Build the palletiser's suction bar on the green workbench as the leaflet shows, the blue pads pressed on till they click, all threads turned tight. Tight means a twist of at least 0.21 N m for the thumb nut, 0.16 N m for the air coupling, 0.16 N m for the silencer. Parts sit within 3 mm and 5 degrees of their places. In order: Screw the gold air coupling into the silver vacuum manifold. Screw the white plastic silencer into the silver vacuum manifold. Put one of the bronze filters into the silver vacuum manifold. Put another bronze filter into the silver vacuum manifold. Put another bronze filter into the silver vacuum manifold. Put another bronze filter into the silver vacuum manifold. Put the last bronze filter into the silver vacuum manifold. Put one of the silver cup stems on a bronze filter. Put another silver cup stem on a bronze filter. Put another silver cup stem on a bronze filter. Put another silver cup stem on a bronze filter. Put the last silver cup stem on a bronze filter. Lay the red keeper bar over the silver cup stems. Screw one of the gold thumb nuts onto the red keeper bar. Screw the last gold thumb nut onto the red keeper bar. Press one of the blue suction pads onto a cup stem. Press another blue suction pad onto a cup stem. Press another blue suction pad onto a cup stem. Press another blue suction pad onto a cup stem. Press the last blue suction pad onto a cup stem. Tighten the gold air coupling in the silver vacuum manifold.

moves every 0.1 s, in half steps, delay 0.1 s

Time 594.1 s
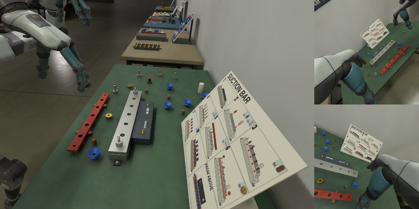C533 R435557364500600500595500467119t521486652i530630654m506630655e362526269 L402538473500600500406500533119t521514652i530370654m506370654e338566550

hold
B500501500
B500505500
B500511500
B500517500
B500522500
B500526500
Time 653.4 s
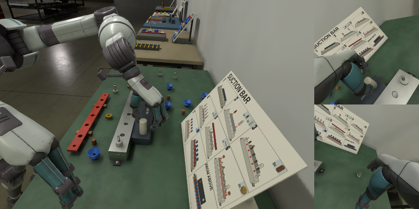C533 R448581304500600500592500462119t521486652i530630654m506630655e321557269 L495604379499600500408499539049t521481654i534412654m509412654e437540500

L534500512t500487499
L530498515t501484499
L513492519t503485498
L480486519t502496499e492484525
L457482515t501503500
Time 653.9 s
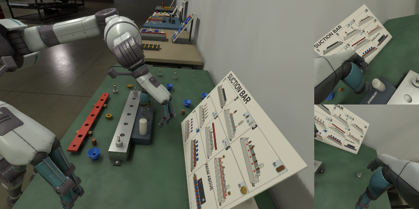C533 R449582304500600500592500462119t521486652i530630654m506630655e321557269 L501604384499600500408499539034t521467652i534412654m509412654e436540503

L466488506t500506501
L489498502
hold
hold
hold
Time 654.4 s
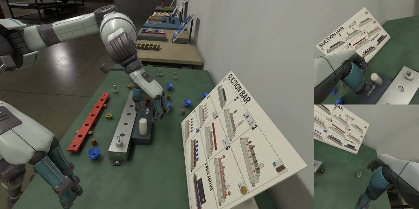C533 R448581304500600500592500462119t521486652i530630654m506630655e321557269 L496602385499600499408500539040t521472653i534412654m509412654e436539505

hold
L498498502
hold
hold
hold
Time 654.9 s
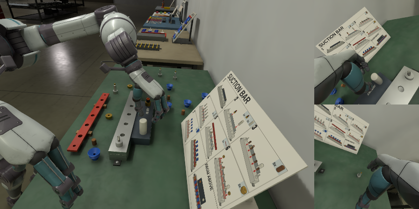C533 R448581304500600500592500462119t521486652i530630654m506630655e321557269 L495602385499600500408500539040t521472653i534412654m509412654e436539506

L493506493t500499500
L484514485t500495500i500503500m500504500
L483520483i500504500m500505500
L485520483t500495500i500504500
L488516488t500496500i500504500m500505500
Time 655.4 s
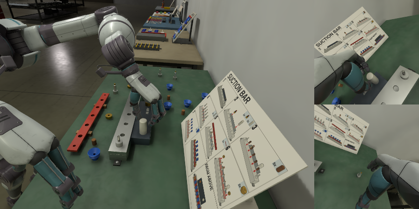C533 R448581304500600500592500462119t521486652i530630654m506630655e321557269 L492605382499600500408500539031t522467653i534415654m509416654e436540503

L492510490t500496500i500504500m500505500
L495506495t500496500i500504500m500505500
L496504497t500501500i500504500m500505500
L498502498i500504500m500505500
Li500504500m500505500
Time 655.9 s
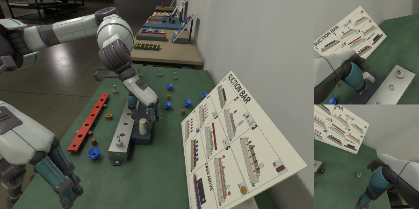C533 R448581304500600500592500462119t521486652i530630654m506630655e321557269 L491607381499600500408500539023t521465653i534421654m509423655e437541502

Lt500495499i499501500m500501499
Lt501485496i499504498m500505497
Lt502477494i498508497m499508496
L498500500t502480494
Lt501486496i499507498m499507497
hold
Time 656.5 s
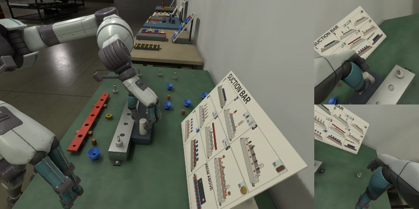C533 R448581304500600500592500462119t521486652i530630654m506630655e321557269 L491607381499600500408500539018t521462653i534422654m508424654e437541502

hold
hold
L500500498
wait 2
L500500498500524500500t502483495i499508498m500509497e497502516
Re498496498 L500500498500548500500t502485496i499507498m500507497
L500500500500558500500t502482495i499507498m500508497
L500502500500558502500t501480494i498509497m500509496
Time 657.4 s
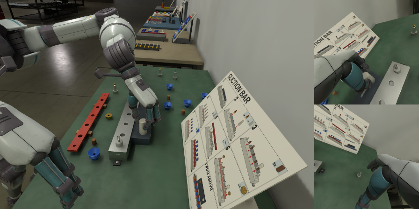C533 R448581304500600500592500462119t521486652i530630654m506630655e321556269 L491607381500600500422500562018t523462653i534423654m508425654e436543506

L500502498500558502500t499483495i499508498m500507497
L498502498500558502500t498481494i499510497m500508497
L498502498500558502500t497480494i499511497
L497502495500558502500e507538493
L497502495500558502500t494480494
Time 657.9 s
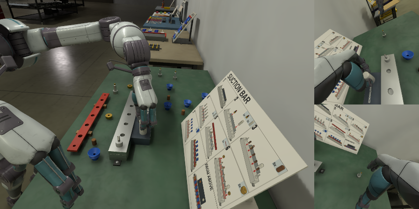C533 R448581304500600500592500462119t521486652i530630654m506630655e321556269 L491607381500600501463499593016t527461653i534422654m508426653e438553508

L495502495500556502500t493480493
L495502495500544502500
L498500498500496500500
Lt489480493i498512496m501503498
hold
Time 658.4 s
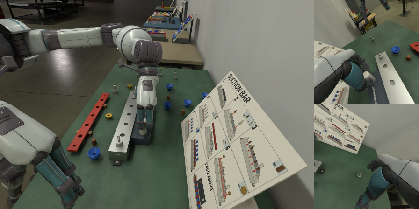C533 R448581304500600500592500462119t521486652i530630654m506630655e321556269 L492607381501600500480500598016t527461653i534421655m508428653e439557507

L498500498
hold
Lt494484495i498510497m501503498
L498498498t496493498i499504499m500501499
Lt500501500i500499500m500499500
L498496498
Li500499500m500499500
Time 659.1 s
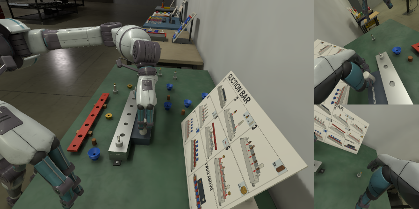C533 R448581304500600500592500462119t521486652i530630654m506630655e321556269 L492607381500600500481500598019t527463653i534421655m508427653e439557506

L500496500t499500500i500499500m500499500
L500496500t500501500i500497500m500498500
Lt498505500i500495500m500492500
Lt496506499m501489500
Lt495504500m501492501
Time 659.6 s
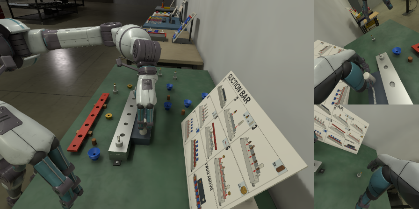C533 R448581304500600500592500462119t521486652i530630654m506630655e321556269 L492606380500600500481500598027t526467653i534417654m508421653e439557506

L500500502t496501500
hold
L500488500500496500500
L498474500500490500500e495474505
L488460508500484500500
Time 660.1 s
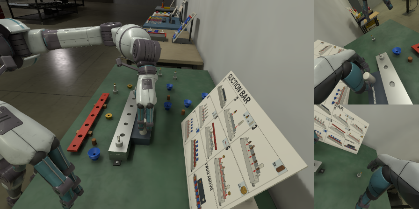C533 R448581304500600500592500462119t521486652i530630654m506630655e321556269 L492604381500600500479500598033t522469653i534415654m509415654e439555507

L478452519500480500500
L496460544500478500500
L531474568500476500500e483480550
L562492578500476500500e486490544
L572502574500476500500e490498533
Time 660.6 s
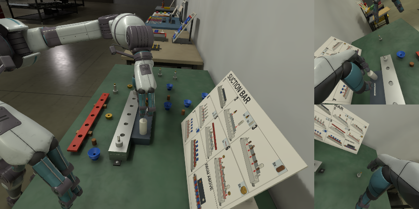C533 R448581304500600500592500462119t521486652i530630654m506630655e321556269 L493595391500600500460500592033t522469653i534415654m509415654e435548518

L577508568500476500500e494506525
L580512565500476500500e495508519
L581514561500478500500e498508510
L583518561500478498500e499506504
L585518558500476498500
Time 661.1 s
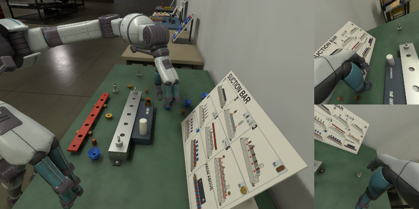C533 R448581304500600500592500462119t521486652i530630654m506630655e321556269 L514598409499600500442500581033t522469653i534415654m509415654e434550522

L586520556500476498500
L586524554500476498500
L586526552500476498500e507508481
L587526548500476498500
L588526542500476498500
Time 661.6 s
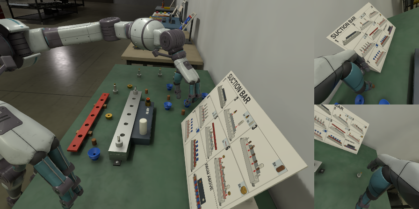C533 R448581304500600500592500462119t521486652i530630654m506630655e321556269 L538604424499600500425500566033t522469653i534415654m509415654e436553517

L585530537502476498500
L580528530502476498500
L568526520500476498500
L555522512501476496500
L538514505501480496500e509496461
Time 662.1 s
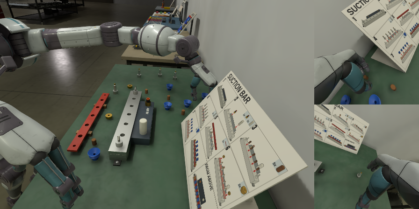C533 R448581304500600500592500462119t521486652i530630654m506630655e321556269 L558611432499600499412499548033t522469653i534415654m509415654e440558503

L524510500502484498500e503494470
L513504498500490498500
L505504497500496498500
L502498500
hold
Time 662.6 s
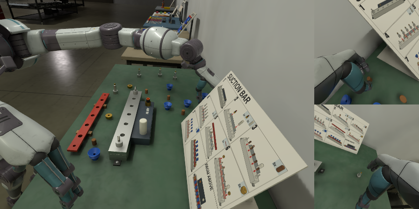C533 R448581304500600500592500462119t521486652i530630654m506630655e321556269 L563613433499600499408500539033t522469653i534415654m509415654e440558499

hold
hold
hold
L502502502
hold
hold
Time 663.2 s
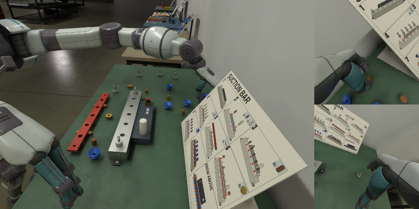C533 R448581304500600500592500462119t521486652i530630654m506630655e321556269 L563613433500600500408500539033t522469653i534415654m509415654e440558500

hold
L506518501t500497500i500503500m500502500
L510534502t500495500i500505500m500505500
L510540502t500495500
L506530499t499495500i500505500m500505500
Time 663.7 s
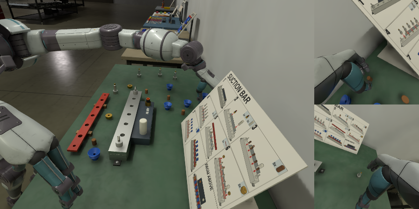C533 R448581304500600500592500462119t521486652i530630654m506630655e321556269 L564617433500600500408500539027t522466653i534418655m509418654e441561498

L502516498t499496500i500505500m500505500
L498508498t500496500i500505500m500505500
L498504500t500496500i499505500m500505500
Lt500496500i499505500m500505500
Lt500496500i500505500m500505500
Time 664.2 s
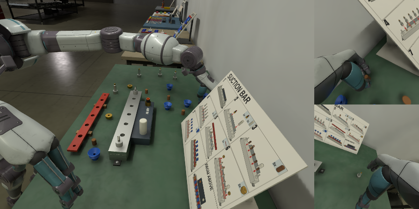C533 R448581304500600500592500462119t521486652i530630654m506630655e321556269 L564621433500600500408500539014t522460653i534426655m509426654e441563498

L500502500t500496500i500505500m500505500
L500502500t500501500i500505500m501500500
Lt500501500i500506500
Lt500495499i500502499m500502499
Lt501490497m499505498
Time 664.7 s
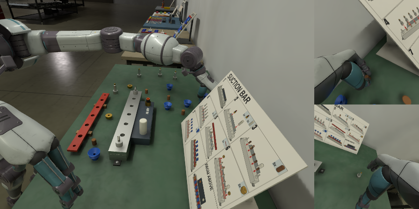C533 R448581304500600500592500462119t521486652i530630654m506630655e321556269 L565621433500600500408500539008t521459654i534432655m509428655e441563498

Li499502498
Li499504498m500505498
L498498500
L494486499500502500500m500505498
L487474496500504500500t500493498
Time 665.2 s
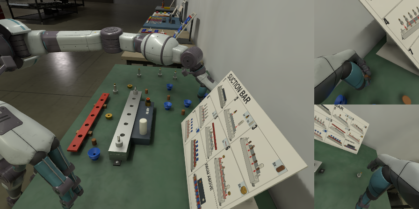C533 R448581304500600500592500462119t521486652i530630654m506630655e321556269 L564621433500600500408500539005t522456653i534432654m509430654e441562498

L467464490500506500500
L444460484500508500500e488464555
L423460478500508500500e482460570
L405464473500510500500t500491498m500506498e482460570
L398472470500510502500t500490498i498505499e478468567
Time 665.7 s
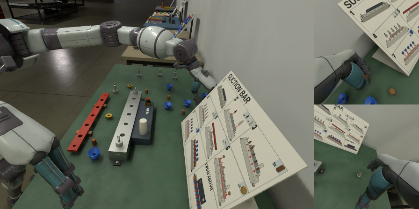C533 R448581304500600500592500462119t521486652i530630654m506630655e321556269 L551612429501600500411501545005t522456653i534432654m509430654e437554513

L396474468500510502500t500489497e479470561
L396480470500510502500m499507497e481476549
L394484469499510504500i499505498e480482547
L394484467499510504500e481482539
L394490467500510502500e484484532
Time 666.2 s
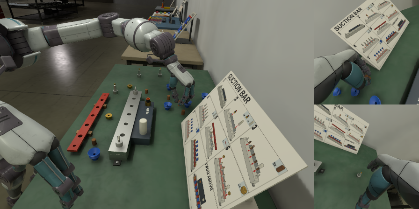C533 R448581304500600500592500462119t521486652i530630654m506630655e321556269 L523606421501600500415501553004t522456653i533432655m509430655e431547527

L394492467500510502500e485484528
L394490467500510502500e486482524
L394498469501508504500
L396498468501510504500
L402504471500510502500
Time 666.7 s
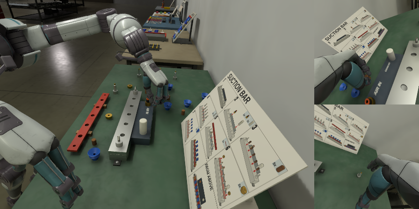C533 R448581304500600500592500462119t521486652i530630654m506630655e321556269 L495604412501600500420500560004t522456653i534432654m509430655e428544534

L411508472500510502500e495492505
L425512477500510502500
L442514482500510502500
L465518490500508502500
L483518495500506502500t499491497i499504498m500506497
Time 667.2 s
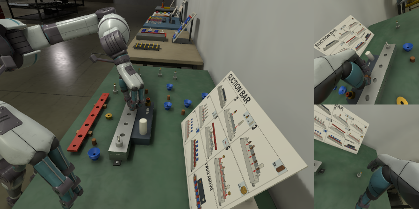C533 R448581304500600500592500462119t521486652i530630654m506630655e321556269 L475606406501600500426501567004t522456653i534432654m509430655e427544535

Lt499493498i499503499m500505497
hold
Lt499493498
hold
hold
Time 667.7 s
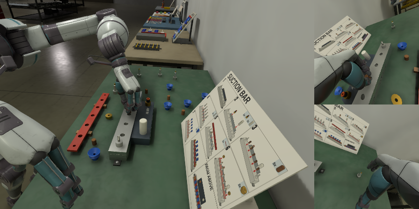C533 R448581304500600500592500462119t521486652i530630654m506630655e321556269 L473608406500600500427500568005t521456653i533432654m509430654e427545536

L498502498
L497504495
L497504495500500498500
L500506498
L500508500
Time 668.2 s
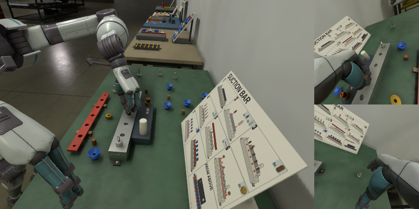C533 R448581304500600500592500462119t521486652i530630654m506630655e321556269 L473609405501600500427501568005t521456653i533432654m509430654e428545535

L500510502
L500512500
L500514500
hold
hold
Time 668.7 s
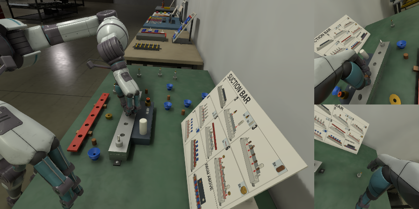C533 R448581304500600500592500462119t521486652i530630654m506630655e321556269 L473612405501600500427501568005t521456653i533432654m509430654e428547535

hold
Lt499494498i500502499m500504498
L502498500t500498500i500501500m500501500
Lt500501500i500499500m500499500
L500496500
Lt500501500i500499500
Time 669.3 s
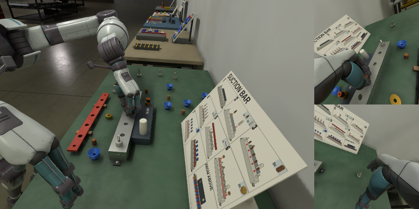C533 R448581304500600500592500462119t521486652i530630654m506630655e321556269 L473611405501600500427501568008t521458653i534431655m509428655e428547535

Lt500501500i500499500m500499500
Lt500503500i500497500m500497500
Lt500506500i500491500m500493500
Lt500505500
Lt500502500i500495500m500497500
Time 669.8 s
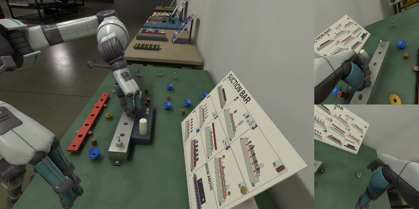C533 R448581304500600500592500462119t521486652i530630654m506630655e321556269 L473611405501600500427501568019t521463653i534423655m509423654e428546535

L500498500t501499500e498490500
L503486505t501502500i500497500m500497500
L508474510t500503500i500496500m500496500
L522466526m500496500
L537464545t500502500
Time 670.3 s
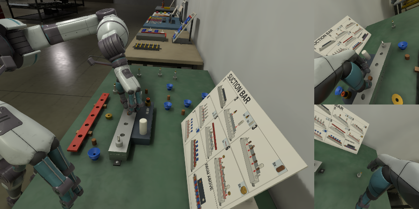C533 R448581304500600500592500462119t521486652i530630654m506630655e321556269 L475607408501600500427501568026t521465653i534419655m509419654e426544537

L553468566e479500539
L565474578500500502500e476504545
L570484585e476510545
L570492585e482516535
L571498583e482516533
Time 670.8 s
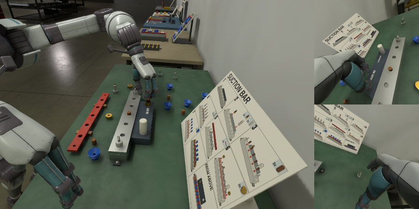C533 R448581304500600500592500462119t521486652i530630654m506630655e321556269 L492601428500600499427500568028t521466653i534418655m509418655e421546548

L571504583e485516528
L568510585e488518524
L569516583e490522521
L564524576e493520515
L557532569502500500500
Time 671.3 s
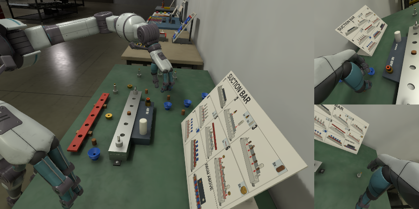C533 R448581304500600500592500462119t521486652i530630654m506630655e321556269 L510604450500600499427500568028t521466653i534418655m509418655e418552554

L544534550
L530534536
L515530519
L506522509
L502512502
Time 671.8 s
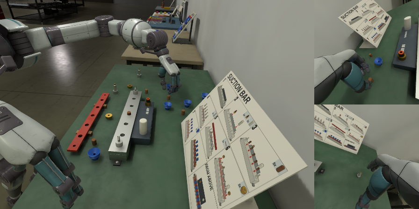C533 R448581304500600500592500462119t521486652i530630654m506630655e321556269 L517612458500600500427500568028t521466653i534418655m509418655e418556555

hold
hold
L502516498t500497500i500502500m500502500
L507534497t500494500i500505500m500505500e505508495
L506538499i500505500e505506495
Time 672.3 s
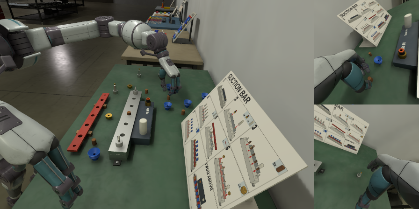C533 R448581304500600500592500462119t521486652i530630654m506630655e321556269 L518616458500600500427500568024t521464653i534420655m509420655e418557554

L502526498t500495500i500505500m500505500
L498516500t500495500i500505500m500505500
L498510500t500495500i500505500m500505500
L500506500t500495500i500506500m500505500
Lt500495500i500506500m500505500
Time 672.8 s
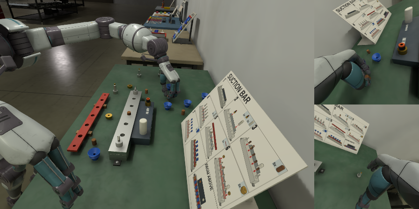C533 R448581304500600500592500462119t521486652i530630654m506630655e321556269 L518621458500600500427500568009t522457654i534428655m509427655e418558554

Lt500500499i500506500m500500499
Lt500496499i499501499m500501499
L500502500t501491497i499502498m500503498
Lt501488496i499503498m500505498
Lt501491498i499503499m500504499
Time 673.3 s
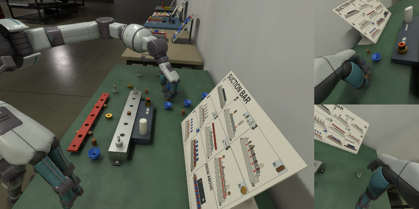C533 R448581304500600500592500462119t521486652i530630654m506630655e321556269 L518621458500600500427500568005t522455653i534429655m509428654e419558554

Li499504499
Lm500505498
hold
L500498500t501492497i499505498
L498488498
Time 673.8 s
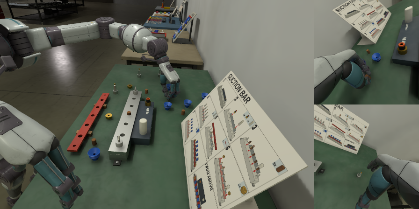C533 R448581304500600500592500462119t521486652i530630654m506630655e321556269 L518621458500600500427500568005t522455653i534430655m509428654e418558554

L493474495t500491497m499505498
L480458484
L468448474
L452444461e494470501
L440446451e494468501
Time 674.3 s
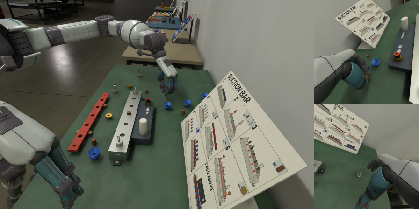C533 R448581304500600500592500462119t521486652i530630654m506630655e321556269 L512610453500600500427500568005t522455653i534430654m509429654e417554555

L431450443t501490497e494472501
L429456441t501489497m500505498e499476496
L426468438e501480492
L426472436e502476490
L424482436t500490497m500506498e504480489
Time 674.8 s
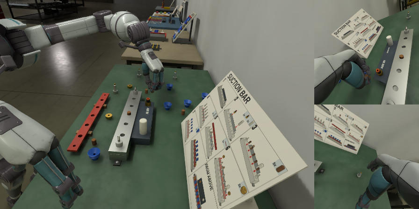C533 R448581304500600500592500462119t521486652i530630654m506630655e321556269 L492600437500600500427500568004t522454653i534430654m509428654e417548554

L422490436e507480485
L427510443
L438524450
L458538464
L476540477
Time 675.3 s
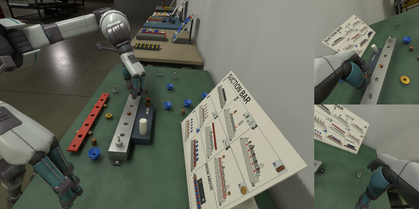C533 R448581304500600500592500462119t521486652i530630654m506630655e321556269 L475603423500600500427500568004t522454653i534430654m509428655e419546549

L490534490
L496522497e500500502
L498510500e500500500
Le500502500
L500502500
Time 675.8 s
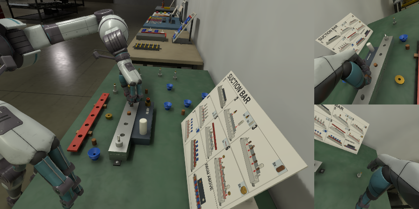C533 R448581304500600500592500462119t521486652i530630654m506630655e321556269 L473608422500600500427500568004t522454653i534430654m509428655e420547549

hold
hold
L498502502499500494500
L497504504498500489500
L497504504497500491500
